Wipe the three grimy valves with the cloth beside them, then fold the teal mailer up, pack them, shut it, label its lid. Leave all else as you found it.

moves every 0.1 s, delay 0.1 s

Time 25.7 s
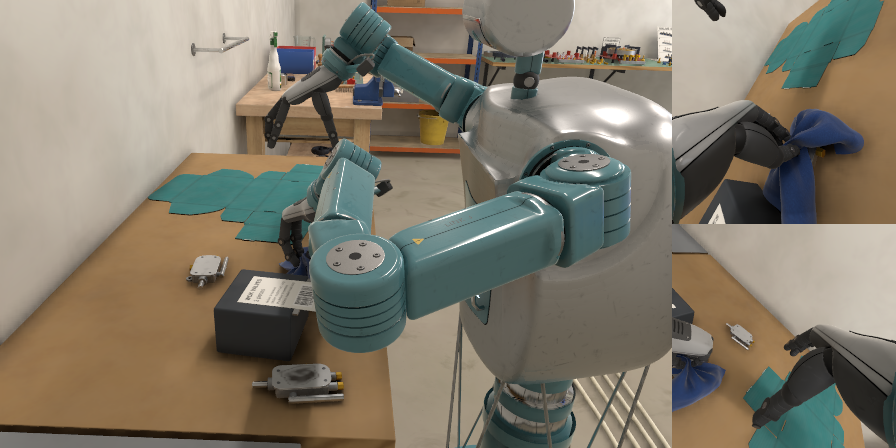C523 R483562492500600500400500502096t515488623i521606624m504606625e517528563 L485601457498600501575502434002t522459624i522439627m504446624e503564368

L500479500
hold
hold
L500500500
hold
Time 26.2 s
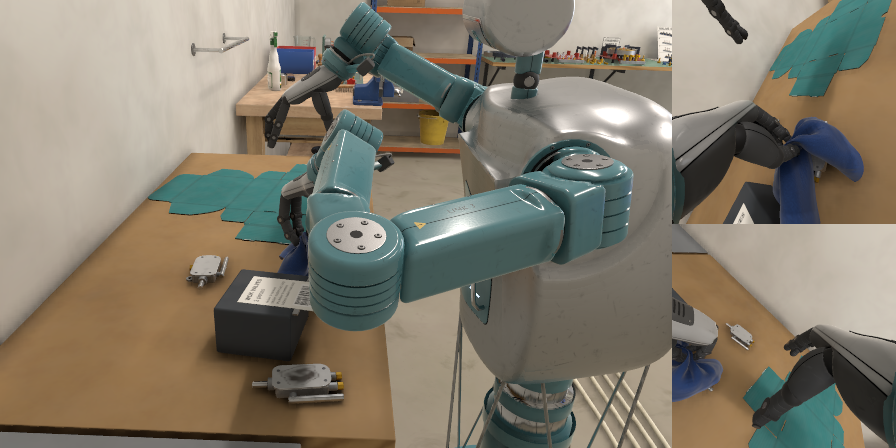C523 R483562492500600500400500502096t515488623i521606624m504606625e517528563 L485594457498600501575502434002t522459624i522439627m504446624e502561368

hold
hold
hold
hold
hold
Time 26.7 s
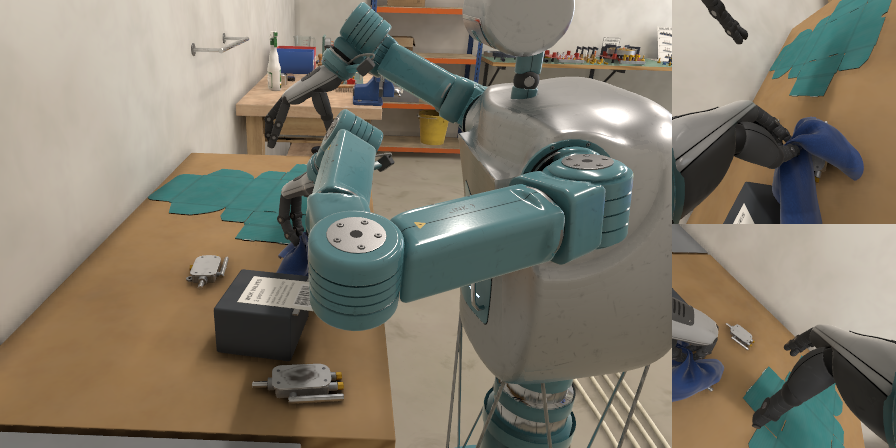C523 R483562492500600500400500502096t515488623i521606624m504606625e517528563 L485594457498600501575502434002t522459624i522439627m504446624e502561368

hold
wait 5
L500484498500508500500
L500468497500516500500
L499460496500520500500
L499462495500520500500
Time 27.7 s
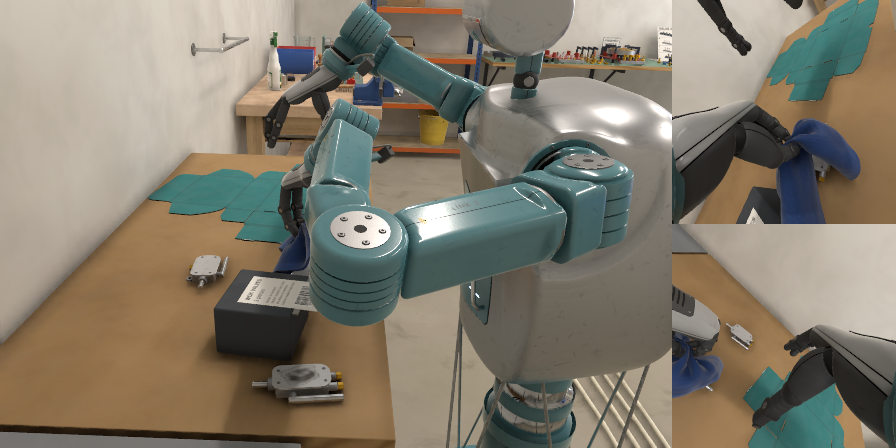C523 R483561492500600500400500502096t515488623i521606624m504606625e517528563 L485584456498600501562502422001t523459624i522439627m504446623e503556366

L500465492501520500500
L500469487500519500500
L500475476500516500500e510491483
L501480466500513499500
L501488457500510499500
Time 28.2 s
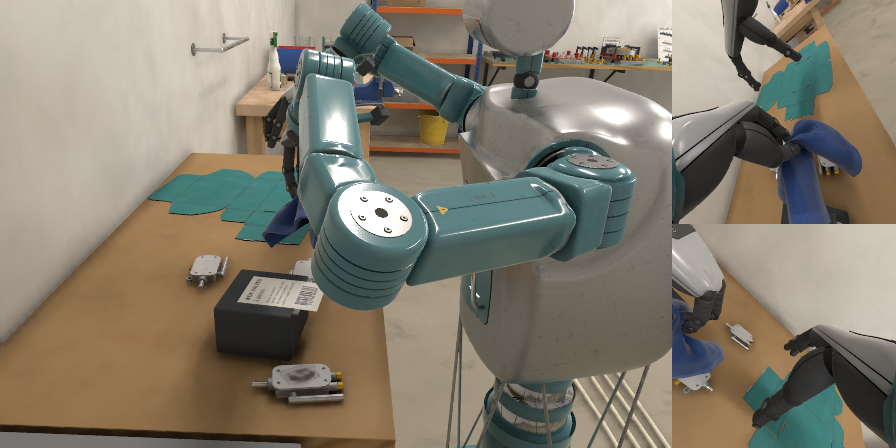C523 R483562492500600500400500502096t515488623i521606624m504606625e517528563 L485569447499600502535503406000t524458623i521439627m504447623e507551358

L501495453500508500500
L501499451499507500500
L502500451499507500500
L501500452499507500500
L501500451499507499500
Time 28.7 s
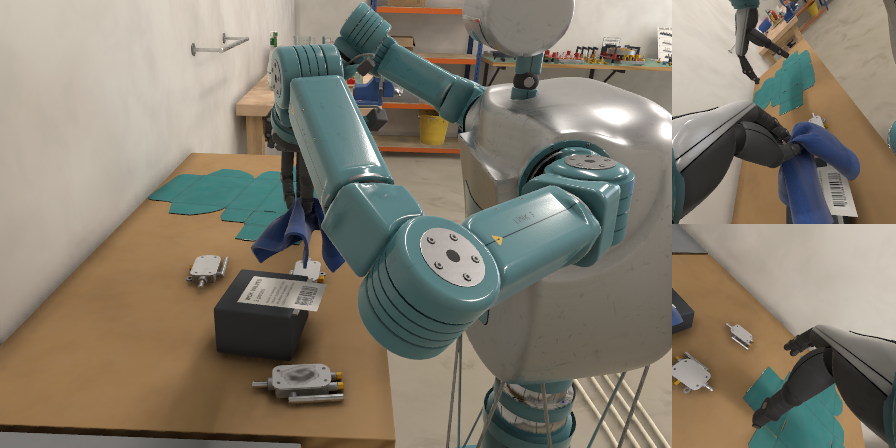C523 R483562492500600500400500502096t515488623i521606624m504606625e517528563 L485567424499600502524503403000t524458623i521439627m504447623e520555343

L501499451500507499500e528500479
L501499455500506500500
L501499471499504500500
hold
hold
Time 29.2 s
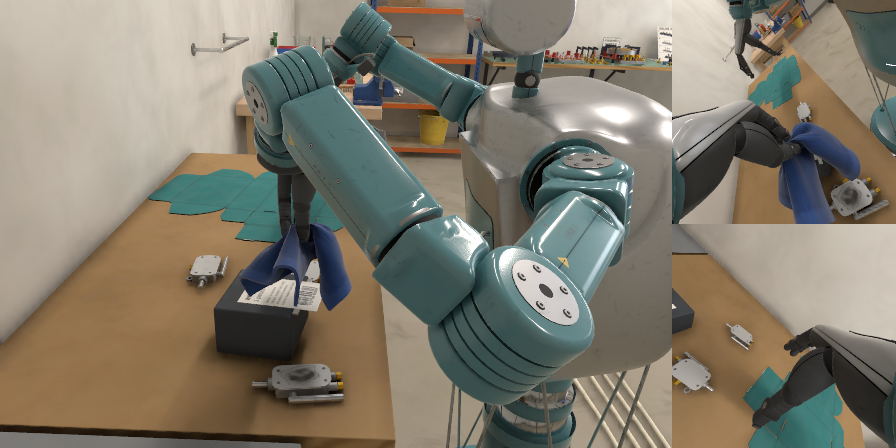C523 R483562492500600500400500502096t515488623i521606624m504606625e518528563 L485567404500600502514502401000t525458623i521439627m505448623e530555336

L500500501
hold
hold
hold
hold
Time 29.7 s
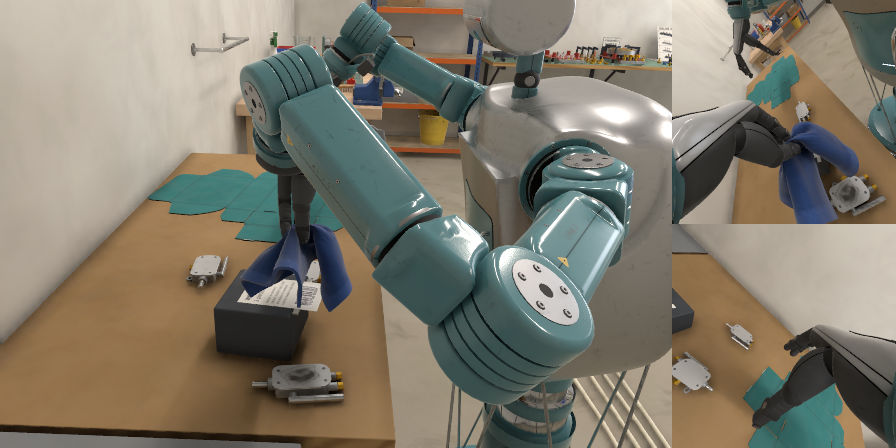C523 R483562492500600500400500502096t515488623i521606624m504606625e518528563 L485567404500600502514502401000t525458623i521439627m505448623e529555336

hold
hold
hold
hold
hold
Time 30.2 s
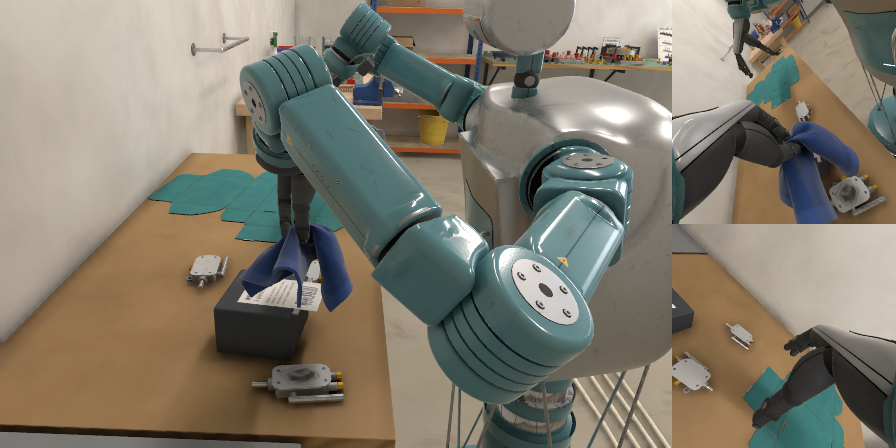C523 R483562492500600500400500502096t515488623i521606624m504606625e518528563 L485567404500600502514502401000t525458623i521439627m505448623e529555336

hold
hold
hold
hold
hold
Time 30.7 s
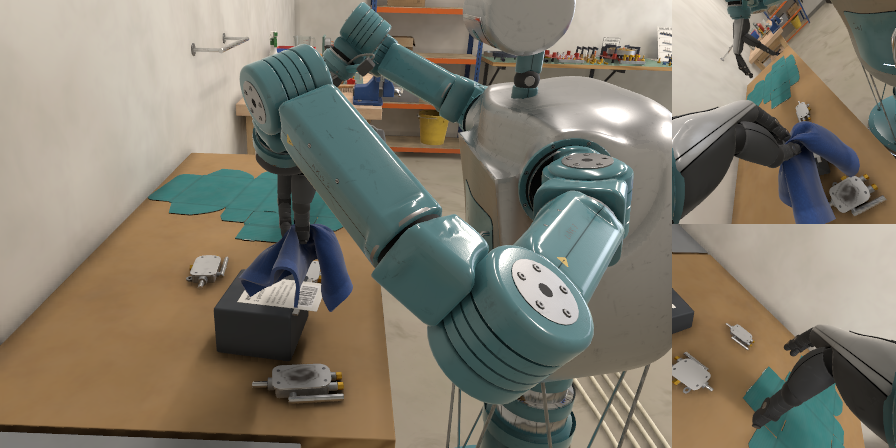C523 R483562492500600500400500502096t515488623i521606624m504606625e518528563 L485567404500600502514502401000t525458623i521439627m505448623e529555336

L507507481501500500500
L513514462502500500500
L517519453
L516522458502501500500
L511533475
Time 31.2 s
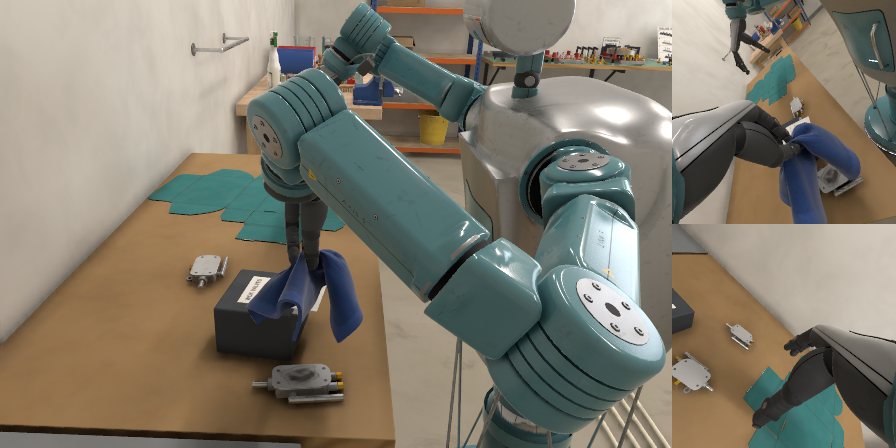C523 R484562492500600500400500502096t515488623i521606624m504606625e518528563 L491574387500600505514505401000t525458623i521439627m505448623e546556327

L506544492
L502550504500500500500
L501549511
L500544514
L500537515
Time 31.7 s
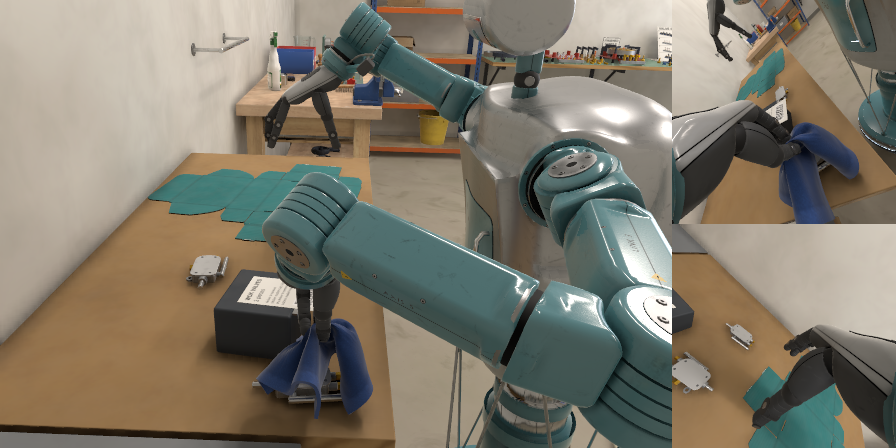C523 R483562492500600500400500502096t515488623i521606624m504606625e518528563 L492598389500600505514505401000t525458623i521439627m505448623e553558326

L500530512
L499523508
L490513502
L480505498e483505505
L474502496e481508506
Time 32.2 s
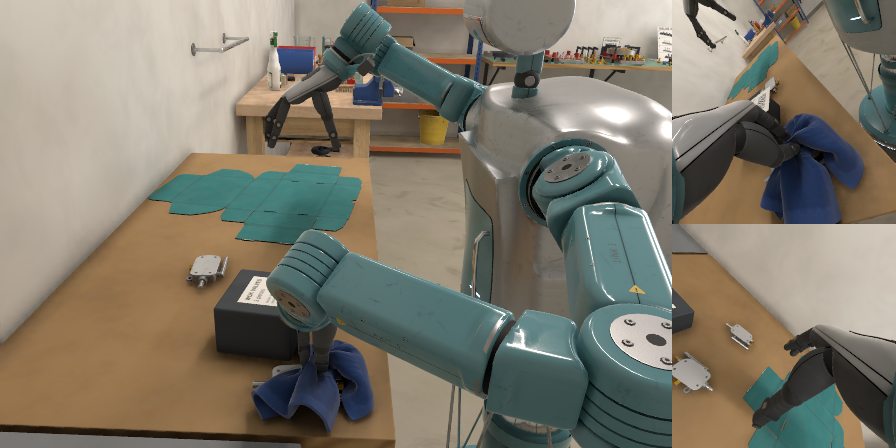C523 R484561492500600500400500502096t515488623i521606624m504606625e518528563 L489607392500600506514506401000t525458623i521439627m504447623e549562327

L475502496e481508507
L490502499
L507502501
L516502503
L518502503
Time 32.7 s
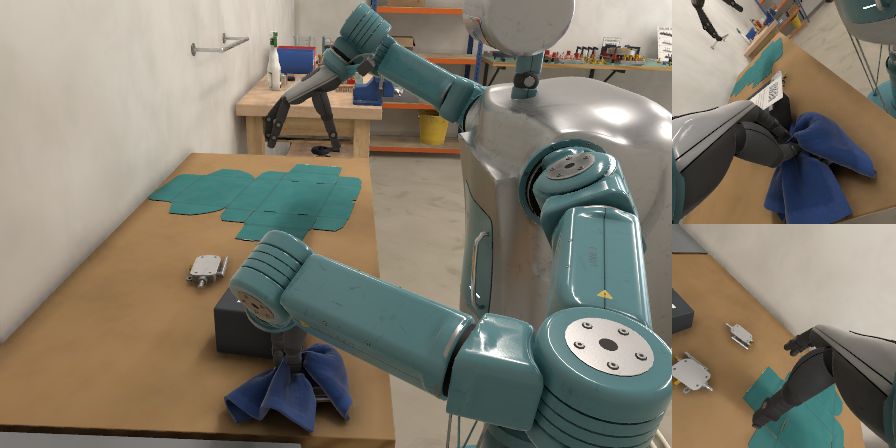C523 R483562492500600500400500502096t515488623i521606624m504606625e517528563 L485607392499600506514506401000t525458623i521439627m504447623e547563328

L518503503
L516502503
L502502501
L485502498
L475502496
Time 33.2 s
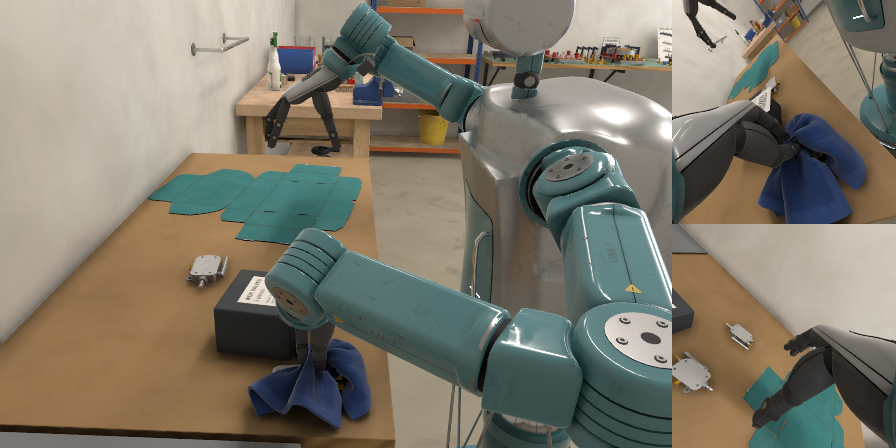C523 R484561492500600500400500502096t515488623i521606624m504606625e517528563 L490607393499600506514506401000t525458623i521439627m504447623e548562327

L475502496
L490502498
L507502499
L517502500
L519502501
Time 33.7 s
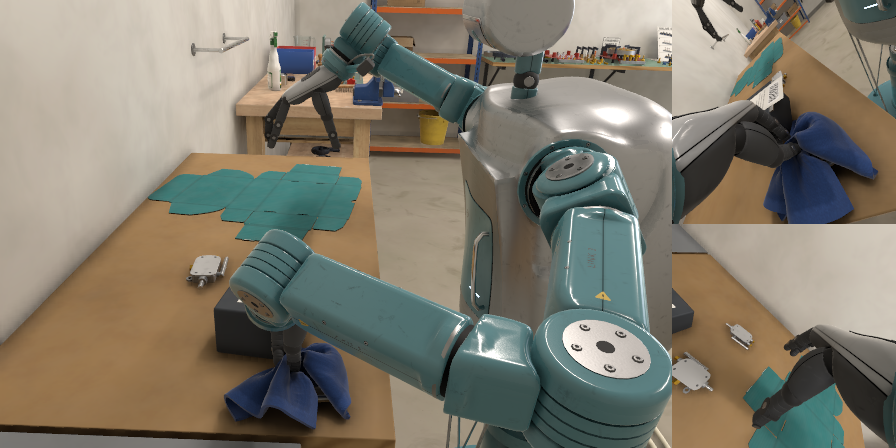C523 R483562492500600500400500502096t515488623i521606624m504606625e517528563 L485607392499600506514506401000t525458623i521439627m504447623e547563328

L518503501
L516503500
L502502499
L487502497
L485502498
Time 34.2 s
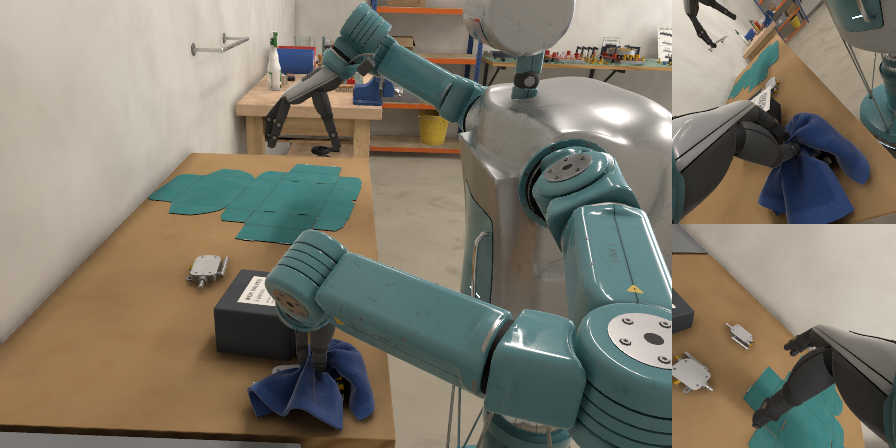C523 R484561492500600500400500502096t515488623i521606624m504606625e517528563 L490607392499600506514506401000t525458623i521439627m504447623e549562327

hold
L499502499
hold
hold
L489502498
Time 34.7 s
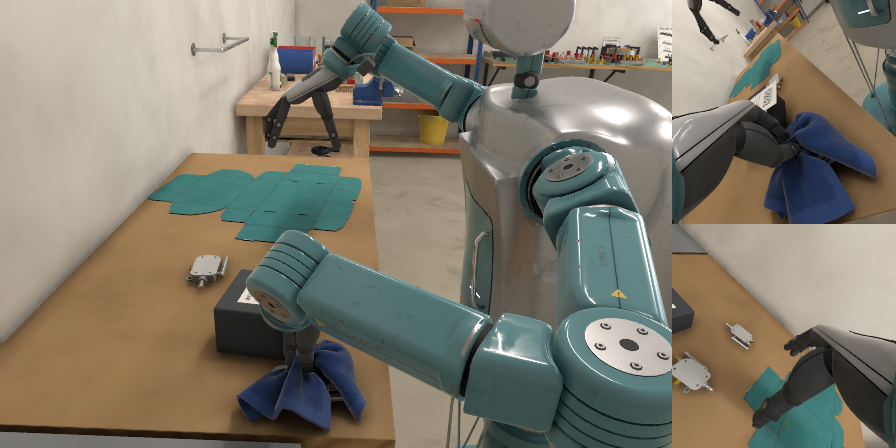C523 R484562492500600500400500502096t515488623i521606624m504606625e517528563 L487607392499600506514506401000t525458623i521439627m504447623e548563328

L482502496
L490503497
L507502499
L516502500
L519502500
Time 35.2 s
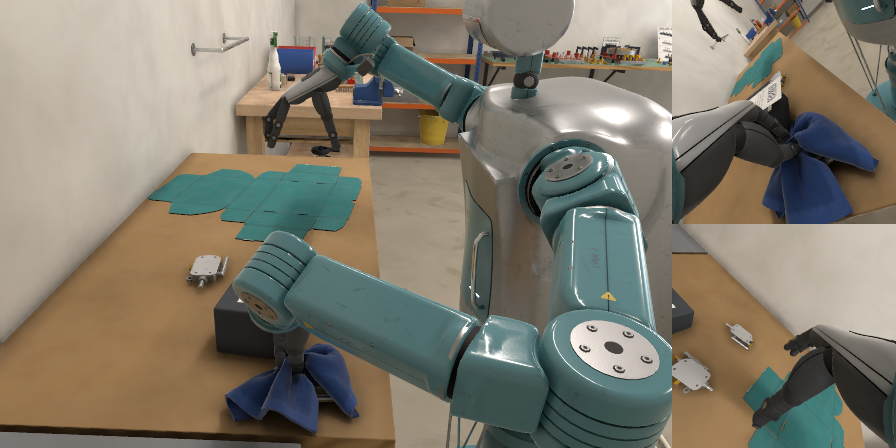C523 R484562492500600500400500502096t515488623i521606624m504606625e517528563 L486607391499600505514506401000t525458623i521439627m504447623e547563328

L519502500
L516502500
L501503499
L485503497
L475502496e481507506
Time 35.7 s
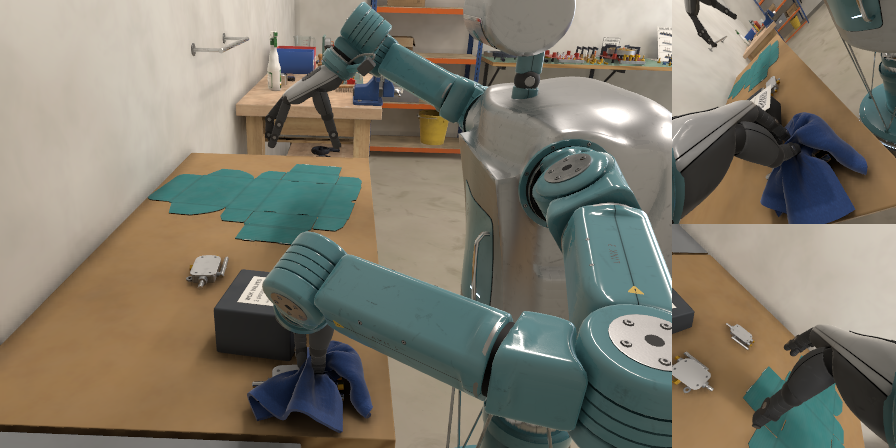C523 R484561492500600500400500502096t515488623i521606624m504606625e517528563 L489607391499600506514506401000t525458623i521439627m504447623e549562327

L475502496
L490502499
L507502501
L516502503
L518502503
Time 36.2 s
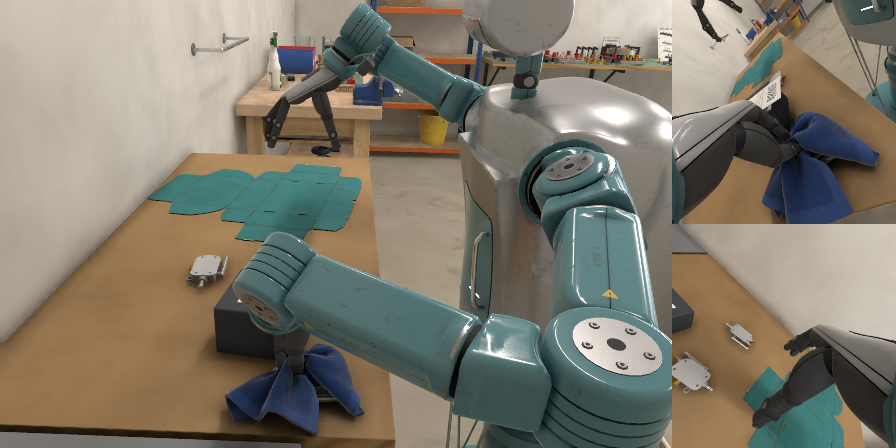C523 R484561492500600500400500502096t515488623i521606624m504606625e517528563 L487607391499600506514506401000t525458623i521439627m504447623e547563328

L518503504
L515502503
L501502500
L485503498
L475502497
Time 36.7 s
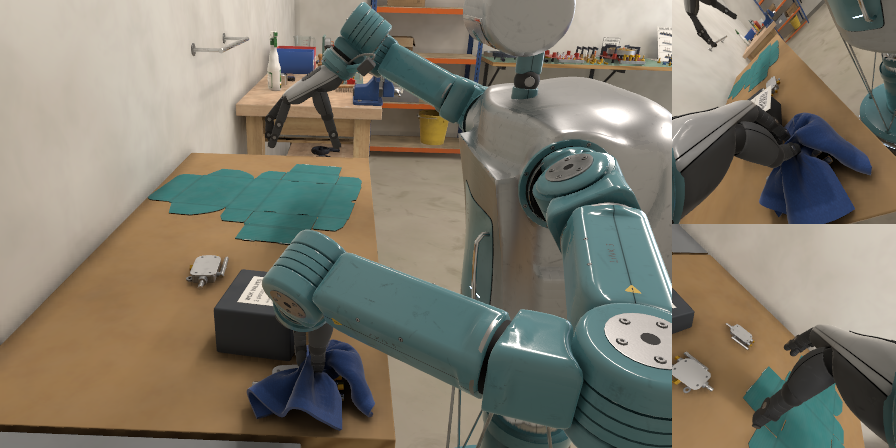C523 R484561492500600500400500502096t515488623i521606624m504606625e517528563 L488607392500600506514506401000t525458623i521439627m504447623e549562327

L474500495
L482488490
L490475485
L489467483
L485467483
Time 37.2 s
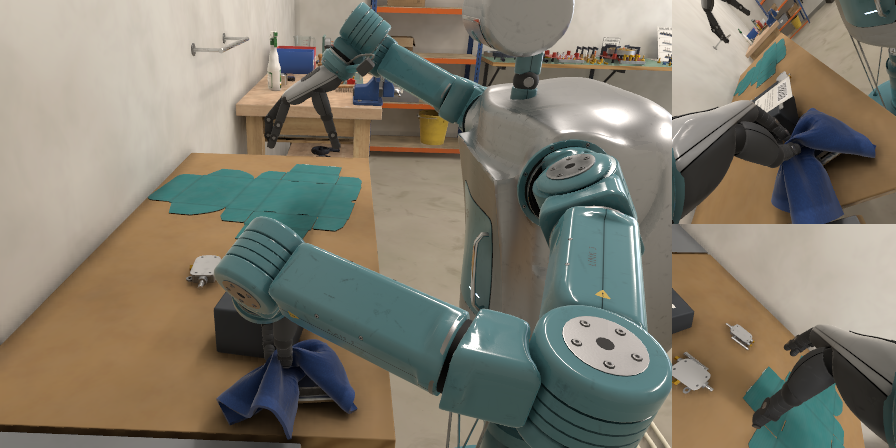C523 R484561492500600500400500502096t515488623i521606624m504606625e517528563 L479597386500600506514506401000t525458623i521439627m504447623e543563329

L480470486500498500500
L477472490499495500500
L475473496499490500500e481492508
L473474500499485500500e484490507
L473476502498482500500
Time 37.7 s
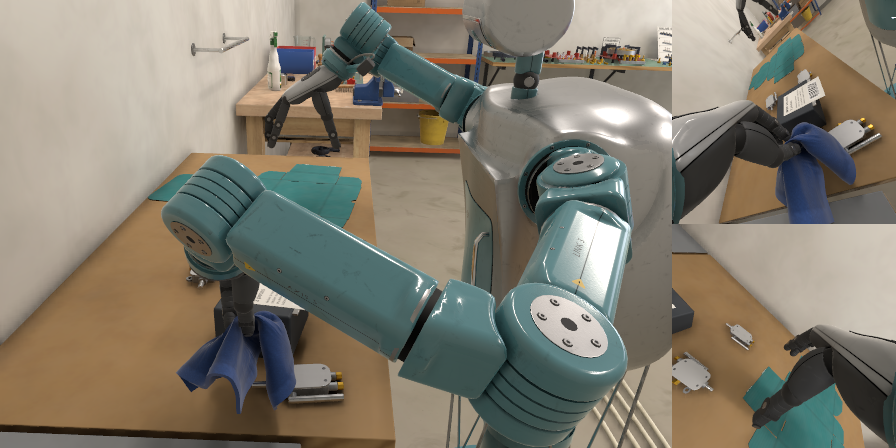C523 R483562492500600500400500502096t515488623i521606624m504606625e517528563 L466583383499600504531504405000t524458623i521439627m504447623e534560333

L473477504498481500500
L472476504499481500500
L474477504499483500500
L484486502499489500500
L494495501
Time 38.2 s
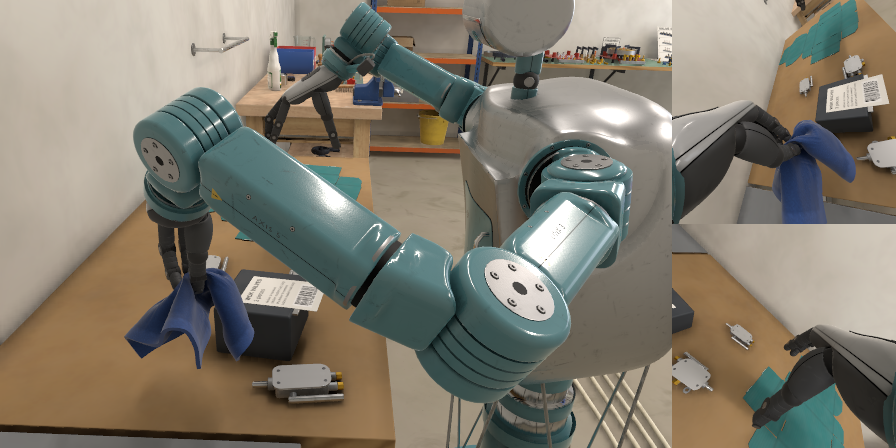C523 R483562492500600500400500502096t515488623i521606624m504606625e517528563 L454573385499600502555502416001t523458624i522439627m504446623e526555338

Lm500507497
hold
hold
Lt497471485i498528488
hold
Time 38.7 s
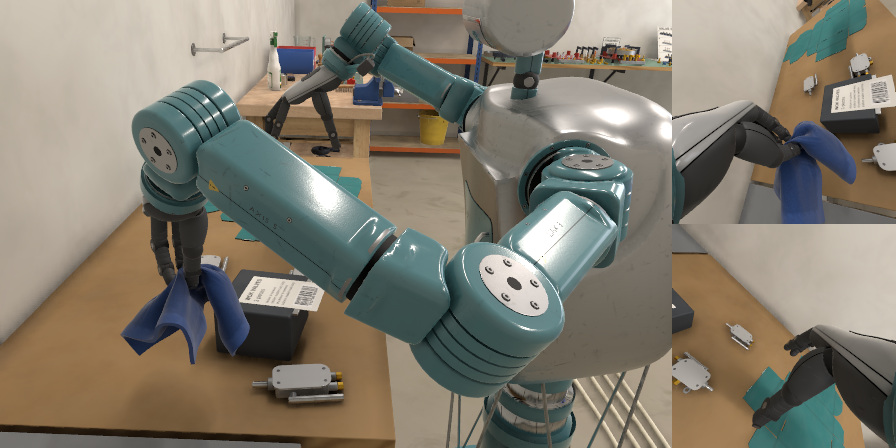C523 R483562492500600500400500502096t515488623i521606624m504606625e517528563 L454573385499600502555502416001t522458624i520439627m504447624e526555338

hold
hold
Li500528488
hold
hold
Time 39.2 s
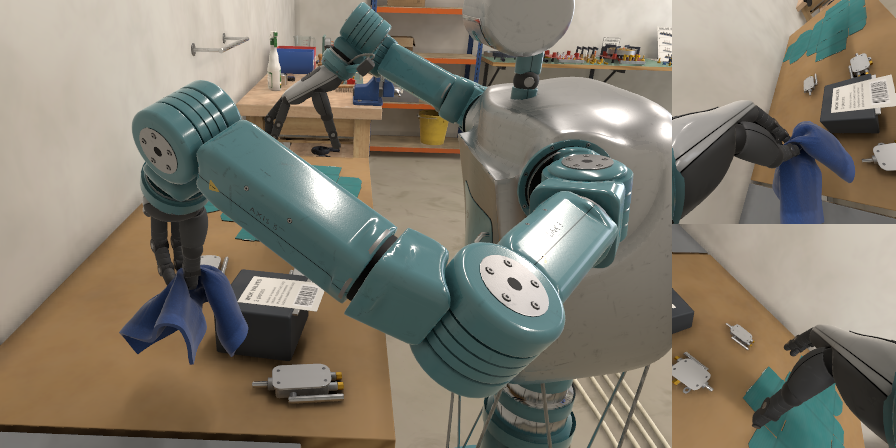C523 R483562492500600500400500502096t515488623i521606624m504606625e517528563 L454573385499600502555502416000t522458624i520439627m504447624e526555338

hold
hold
hold
hold
hold
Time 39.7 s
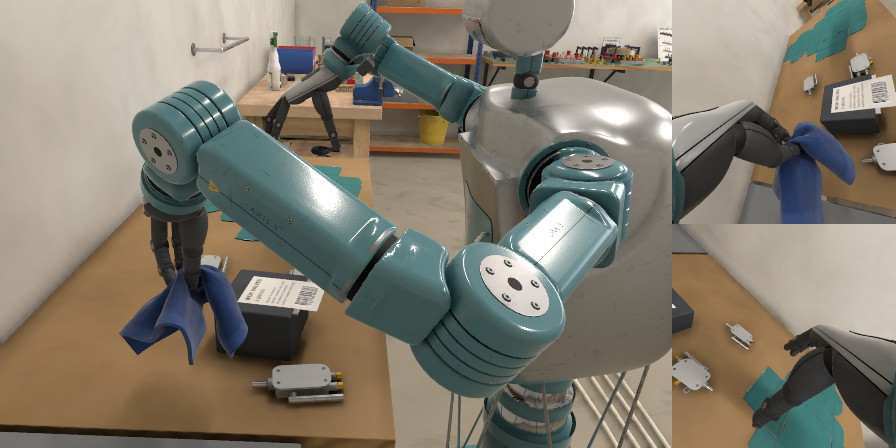C523 R483562492500600500400500502096t515488623i521606624m504606625e517528563 L454573385499600502555502416000t522458624i521439627m504447624e526555338

hold
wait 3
L488504507500492500500
L476508513500484500500
L470510517500481500500
L470510517500480500500
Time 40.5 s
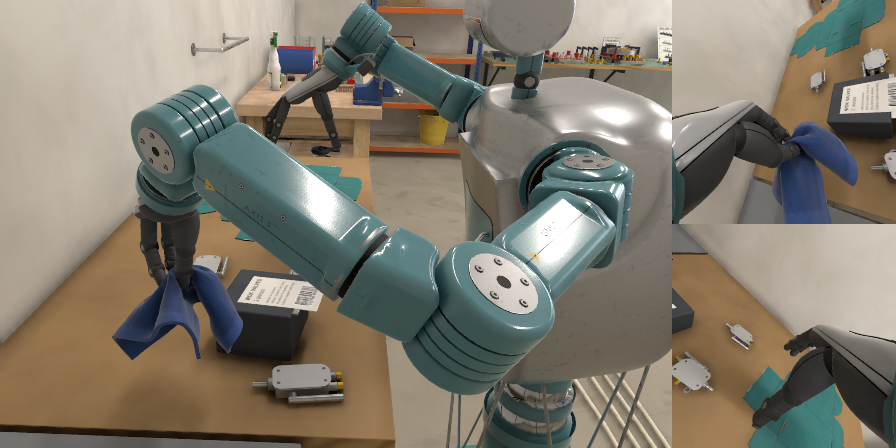C523 R483562492500600500400500502096t515488623i521606624m504606625e517528563 L448575388499600502566502425001t522458624i521439627m504447624e521556342

L471510516500480500500
L471510516500480500500
L470510517500480501500
L470510517500480501500
L471510517500481501500e481496522
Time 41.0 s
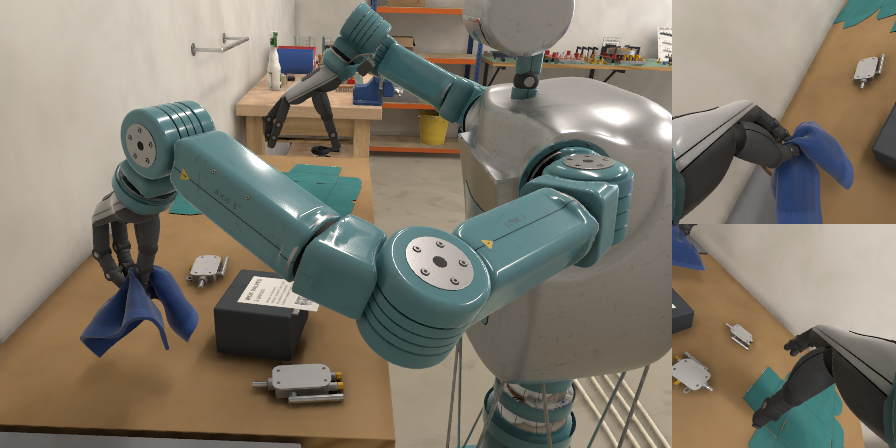C523 R483562492500600500400500502096t515488623i521606624m504606625e517528563 L433581398498600501588502453001t521458624i521439627m504446624e512556352

L471510516500481500500
L472511516500480500500
L474514515499480500500
L477518514499482501500
L479522513500484501500
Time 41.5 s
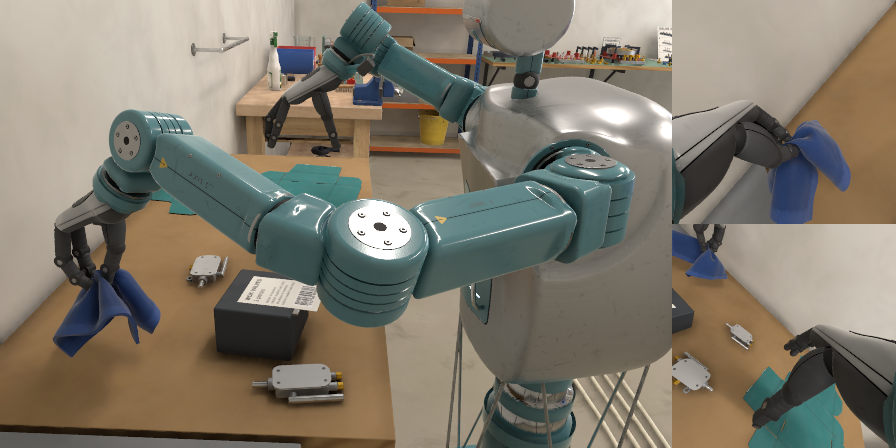C523 R483562492500600500400500502096t515488623i521606624m504606625e517528563 L419587406499600500599501486002t519459624i521439627m503445624e503556366

L481533512500490500500m501509496
L483542512
L488544509
L493539506
L496531504
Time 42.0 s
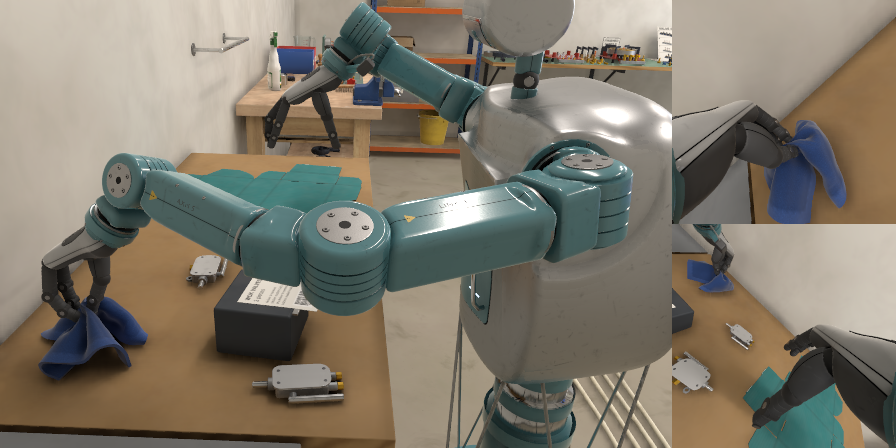C523 R483562492500600500400500502096t515488623i521606624m504606625e517528563 L411605412499600500600501497002t519459624i521439627m503445624e499564377

L497524503t500471485i498527488m501509496
L498514502t499483492i499517493m501501498
Lt497507499i499498498m501488501
L500506501500500500500t496523501i499485499m501479501
Lt496527501i499483498m500479501
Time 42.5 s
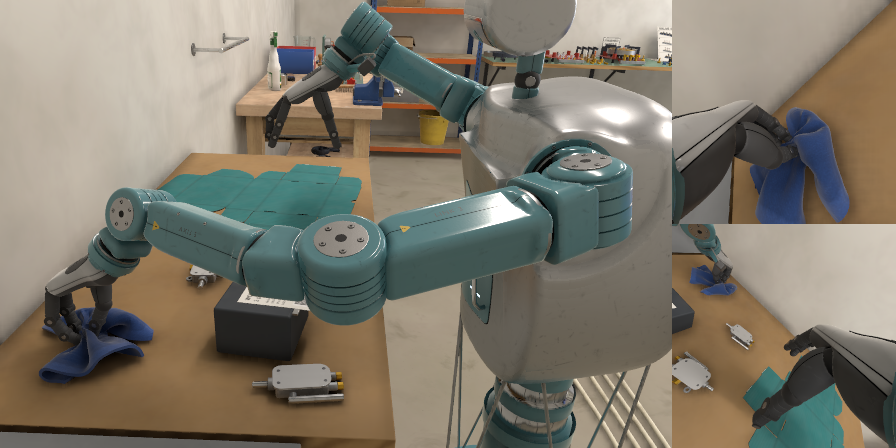C523 R484562492500600500400500502096t515488623i521606624m504606625e517528563 L409613413498600500600502498014t518463623i521435626m504434625e499567378

Lt497528501i500483499m500486500
Lt498523500i500493500m500495500
Lt498518499i500499500
L501503499m500501500
Lt500503500i500501500
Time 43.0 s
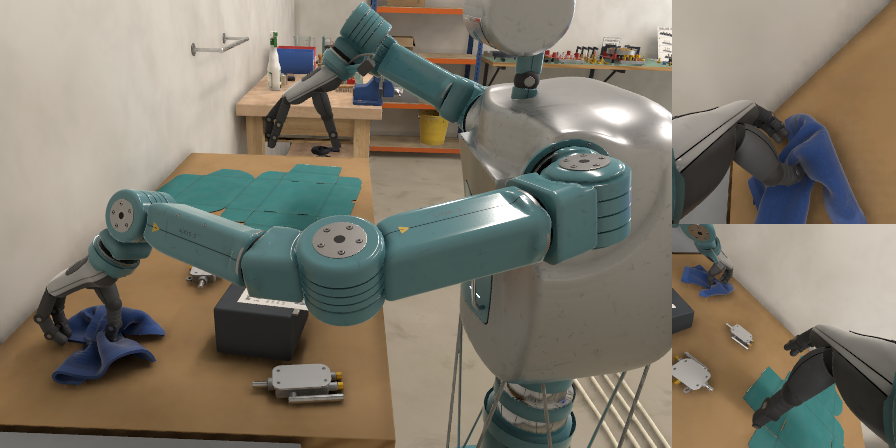C523 R483562492500600500400500502096t515488623i521606624m504606625e517528563 L409613413498600500600502497055t514491623i521422625m504422625e499567379

Lt502485500i500507499m500503499
Lt503471497i500514498m500507498
Lt504463493i500519496m500510498
Lt503473494m500509498
Lt501490498i500506499m500507500
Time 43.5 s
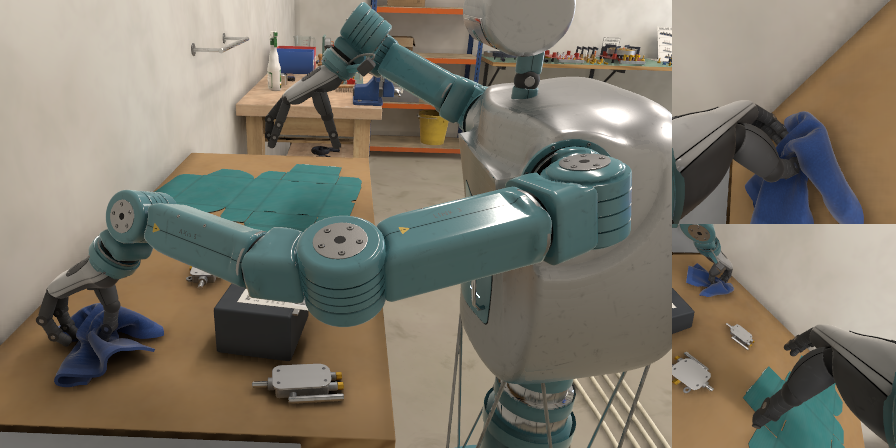C523 R483562492500600500400500502096t515488623i521606624m504606625e517528563 L410614413498600500600502497015t517463620i521437623m504430623e500567378

Lt499502502i500501501
Lt499506503i500500501m500502501
Lt499506503i500500501m500501501
Lt499506503i500499501m500501501
Lt499505502
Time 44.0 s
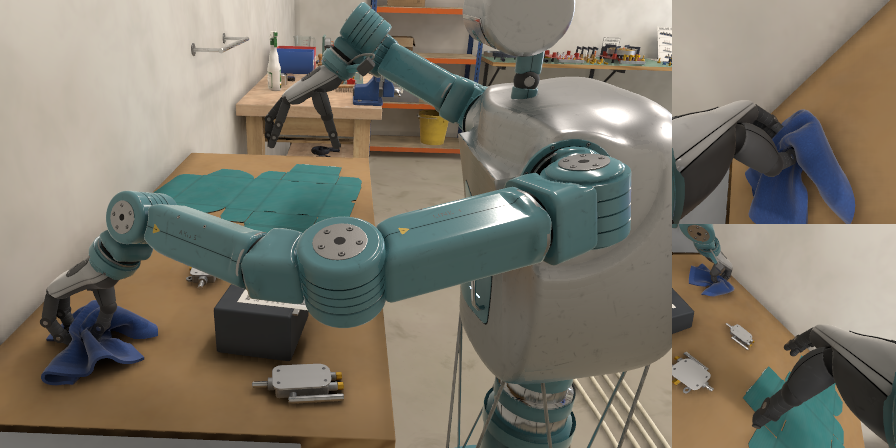C523 R483562492500600500400500502096t515488623i521606624m504606625e517528563 L409613413498600500600502497014t516465622i521437624m504435625e500567378

hold
Lt500504501m500501500
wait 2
R501504508500497500500 L504481500t499504501i500499500e500488493
R503508516500494500500 L508460500t499505501i500498500m500499500
R504509521500492500500 L512448499t500509501i500493501m500493501
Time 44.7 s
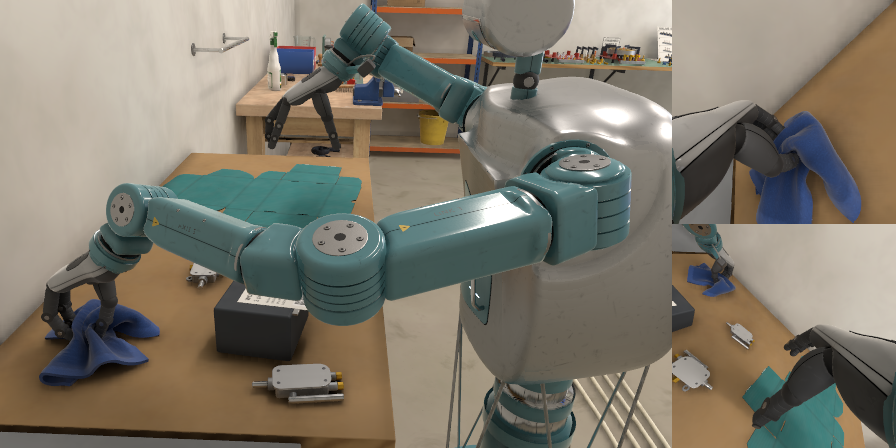C523 R484564496500600500400500497096t515488623i521606624m504606625e520530567 L412603413498600500600502497020t515470624i521435625m504436625e500563376

R504509520500492500500 L518451498t500505501i500496501m500496501
R504510519500492500500 L528462494500504499500t500509500i500492500m500492500
R504510519500492500500 L540474491500509499500t500502500i500498500m500498500
R504510520500492500500 L548485489500511499500t500507500i500494500m500493500e524496457
R504510520500492500500 L551491488500511499500t500502500i500499500m500498500
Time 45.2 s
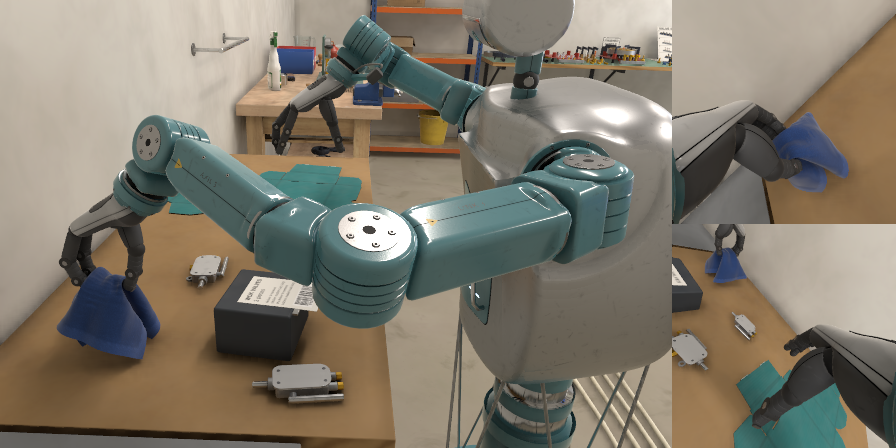C523 R487569506500600500402500482096t515488623i521606624m504606625e529538578 L430588409498600500599502486038t515479624i521427625m504427625e506557360

R503509520500492500500 L551493488500510499500t500507500i500493500m500493500
R503509519500492500500 L551493488500510499500t500502500i500498500m500499500
R504509520500492500500 L551494488500511498500t500507500i500493500m500494500
R504510520500492500500 L551494488500511498500t500502500i500499500m500499500
R504510520501492500500 L551493489500510498500t500507500i500493500m500493500
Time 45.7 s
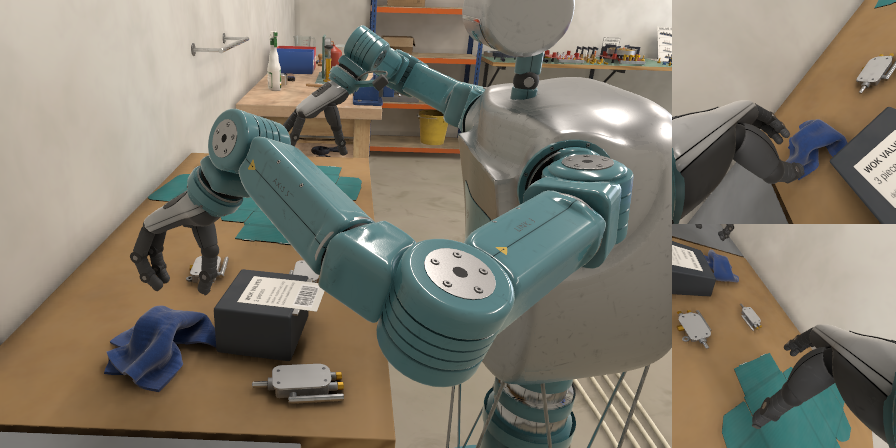C523 R489574516500600500405500468096t515488623i521606624m504606625e542544587 L456584402498600500595502468049t515485624i521421625m504421625e522557341

R503510520501492500500 L552494489500510498500t500502500i500499500m500498500
R503510520500492500500 L552494488500511499500t500507500i500493500m500493500e541493476
R504509519500492500500 L551493488500511499500t500502500i500499500m500498500e545489477
R504509519500492500500 L551493488501511499500t500507500i500493500m500493500e547490481
R503509518500493500500 L548494489501510498500t500510500i500490500m500490500
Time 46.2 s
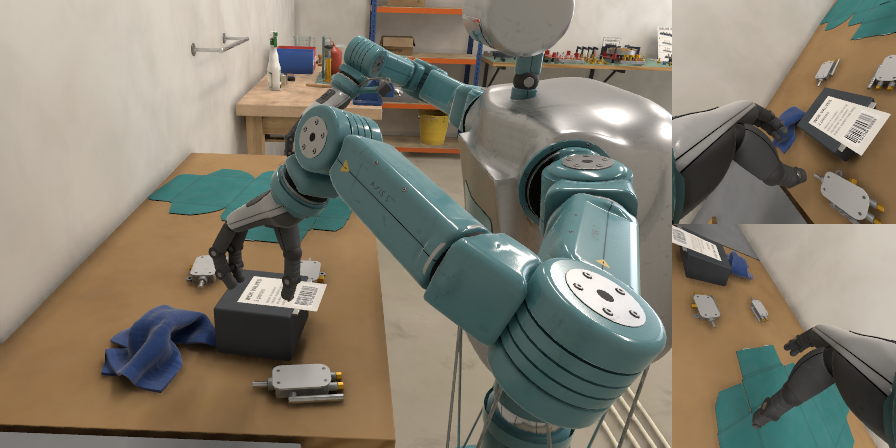C523 R491578526499600500411499454096t515488623i521606624m504606625e555549593 L483580395499600500587501451064t515492625i521414625m504414626e544553328

R502506512 L530496493t500515500i500485500m500485500
L511499498500502499500t501517499i500483499m500483500
Lt501513499m500487500
Li500494499
hold
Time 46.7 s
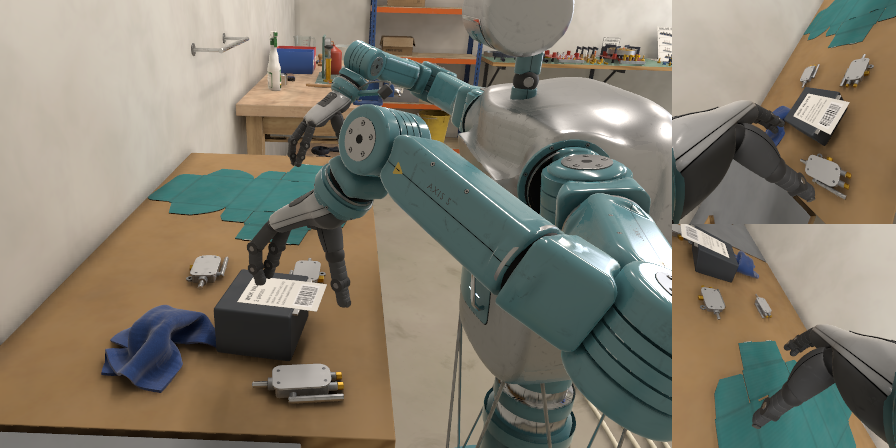C523 R491579528499600500412499453096t515488623i521606624m504606625e559550593 L488580394500600500586500448096t516512623i521395624m504394626e551552326

R500500500
L488501503500497500500t500499500i500501500m500501499
L466502509500491500500
L450504513500486500500t499498501i500502501m500502500
L444505515500484501500
R500500500500499500500 L444504515500484501500t500498501i500502501m500502500
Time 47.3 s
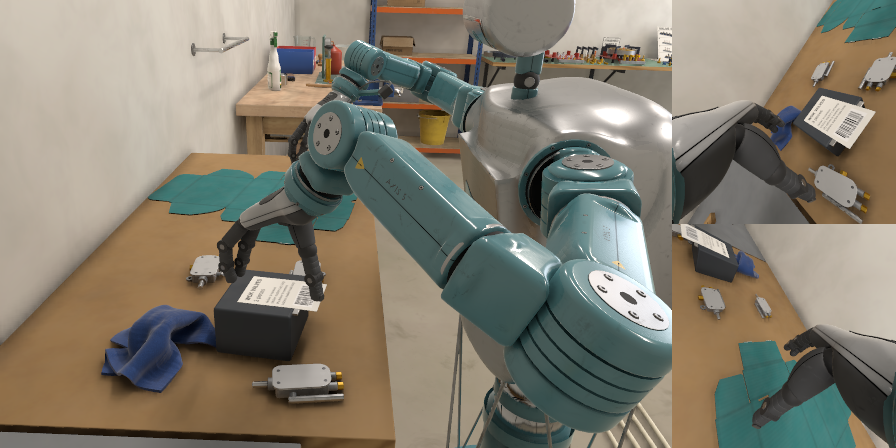C523 R491580528499600500412500453096t515488623i521606624m504606625e559550593 L471581399500600500593500463096t515510624i521396625m504396625e534555333

L444504515500484501500m500502500e455501529
L444505515500483502500t500497501m501500500
L444506514500483502500t500491502i500505501m500501500
L451516513500485502500t500498500i500501500m500503500
L462531510500489502500t500496501i500501500m500502500
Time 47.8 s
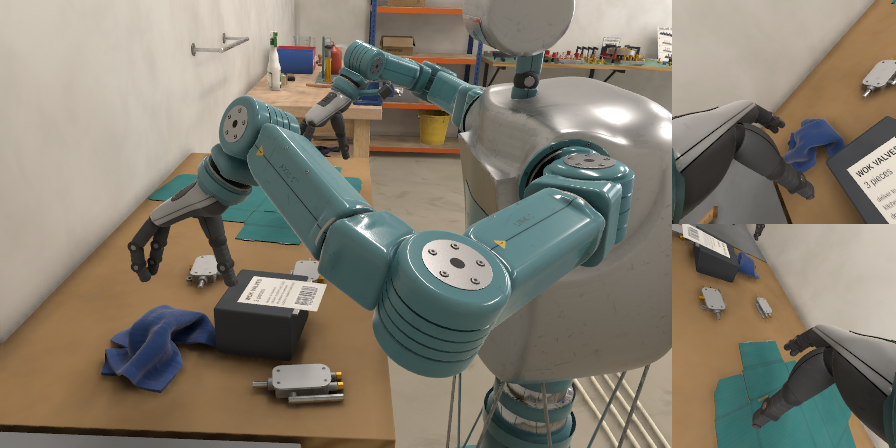C523 R491580528499600500412500452096t515488623i521606624m504606625e559549593 L445584406499600500599501489091t515504625i521400626m504397625e513557350

L476544506500493501500t500489501i500506501m500506500
L489549502t500499500i500501500m500501500
L497546500t500493501i500506501m500504500e503518499
L500537499t500508498i500497499m500499500e505513497
L500528500
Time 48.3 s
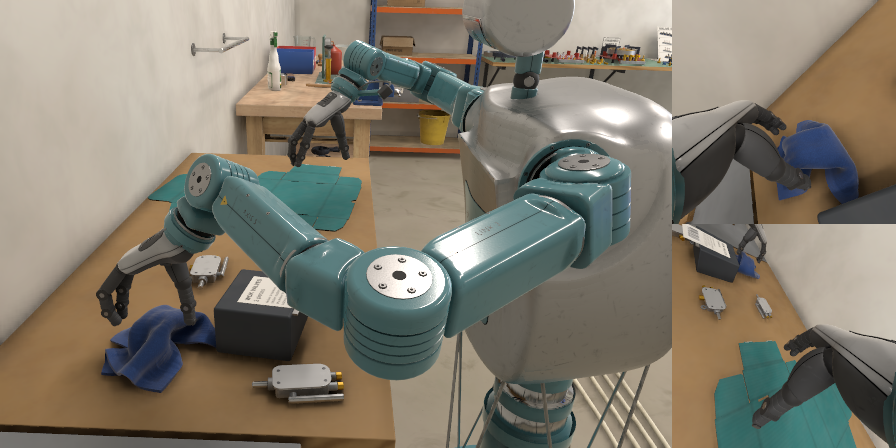C523 R491580528499600500412500452096t515488623i521606624m504606625e559550593 L437607409498600500600502497080t515499626i521404627m504402625e512566354

L500522500
L500515500
L500507500
hold
hold
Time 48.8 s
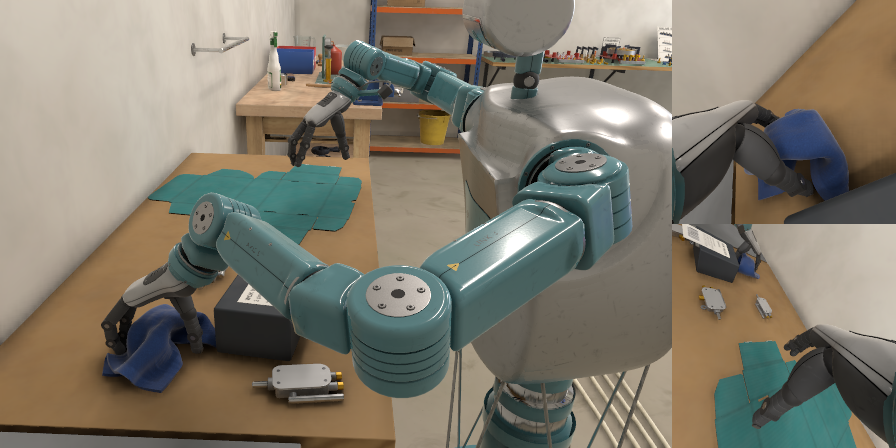C523 R491580528499600500412499452096t515488623i521606624m504606625e559550593 L437613409498600500600502497090t515505624i521401626m504401625e512569354

Lt500494500i500504500m500505500
hold
Li500504500m500505500
Lt500495500i500504500m500505500
Lt500494500i500504500m500505500
Li500504500m500505500
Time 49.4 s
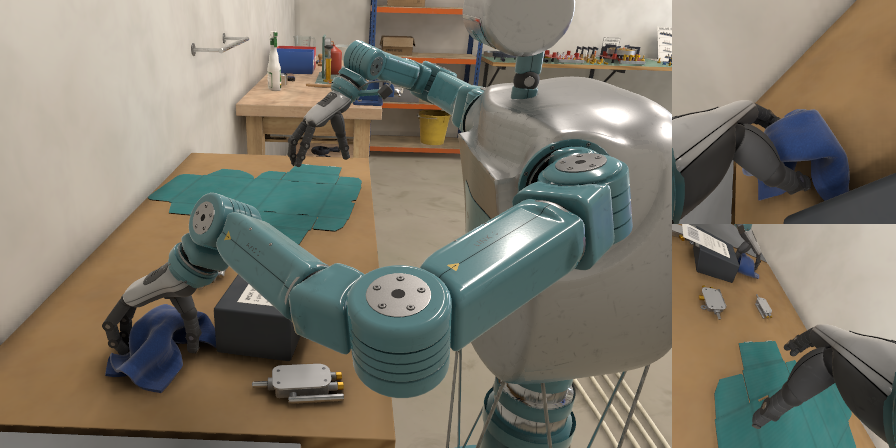C523 R491580528499600500412500452096t515488623i521606624m504606625e559550593 L437613409498600500600502497075t515497624i521407626m504408625e512569354

Lt500495500i500504500m500505500
Lt500495500i500504500m500505500
Lt500495500i500504500m500505500
Lt500495500i500504500m500505500
Lt500496500i500504500m500505500
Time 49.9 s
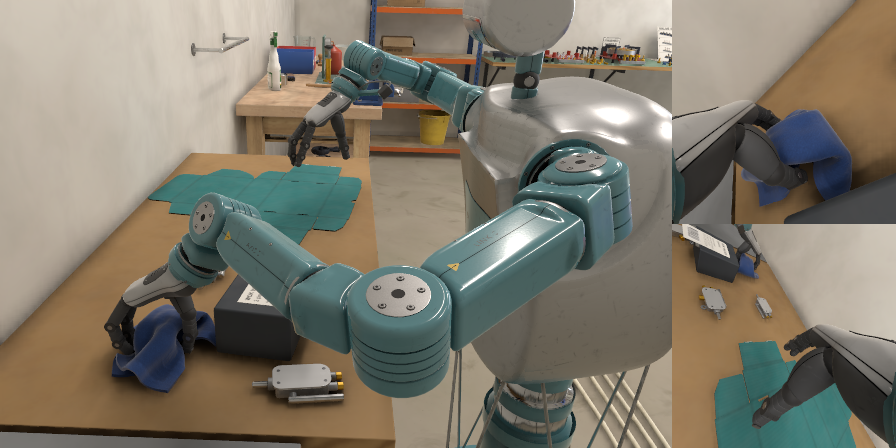C523 R491580528499600500412500452096t515488623i521606624m504606625e559550593 L437613409498600500600502497063t515491624i521413626m504414625e512569354

Lt500496500i500504500m500505500
Lt500496500i500504500m500505500
Lt500496500i500504500m500505500
Lt500496500i500505500m500505500
Lt500496500i500505500m500505500
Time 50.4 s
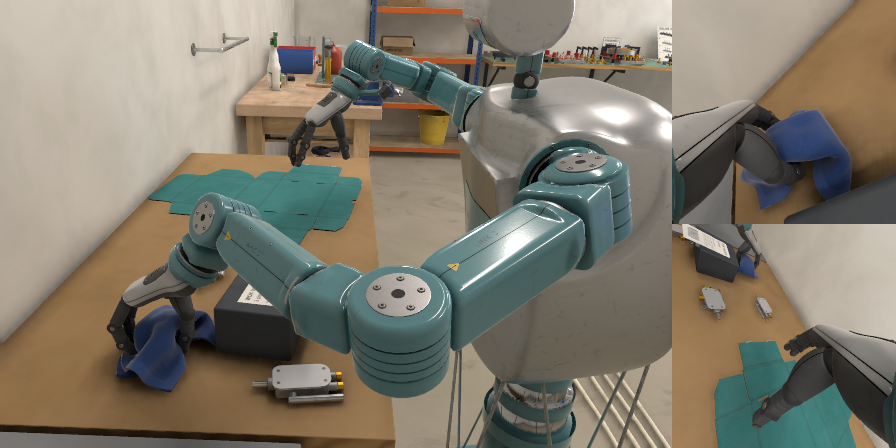C523 R491580528499600500412500452096t515488623i521606624m504606625e559550593 L437613409498600500600502497049t515484624i521419626m504421625e512569354

Li500505500m500505500
Lt500497500i500505500m500505500
Lt500497500i500505500m500504500
Lt500496500i500506500m500504500
Lt500496500i500506500m500504500
